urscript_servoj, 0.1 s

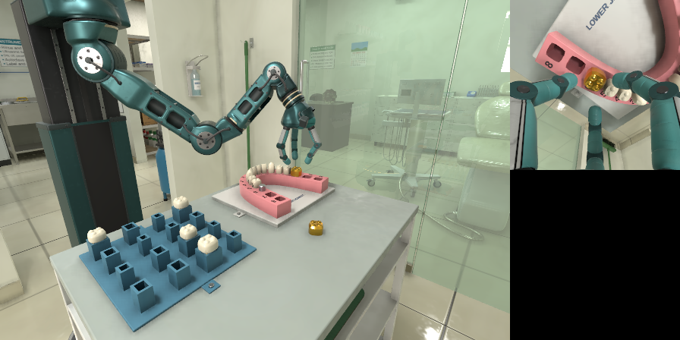R joints -41 45 92 -21 -101 -158, 506 318 97, 0 -1 -100, -99 -14 0, 49, tips 0 -33 152, 28 16 153, -28 16 152. Torso joints 585. Base. Camera 875 -359 321, -58 75 -32, 79 61 -2
servoj([-0.7180, 0.7919, 1.6032, -0.3746, -1.7683, -2.7621])
rq_move(171)
set_thumb([0.000, -0.033, 0.152])
set_index([0.028, 0.016, 0.153])
set_middle([-0.028, 0.016, 0.152])
set_torso([0.585])
set_base([0.000, 0.000, 0.0000])

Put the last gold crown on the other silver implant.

servoj([-0.6697, 0.8554, 1.5668, -0.4483, -1.8257, -2.7116])
rq_move(166)
set_thumb([0.000, -0.034, 0.152])
set_index([0.029, 0.018, 0.153])
set_middle([-0.029, 0.017, 0.152])
set_base([0.000, 0.000, 0.0001])
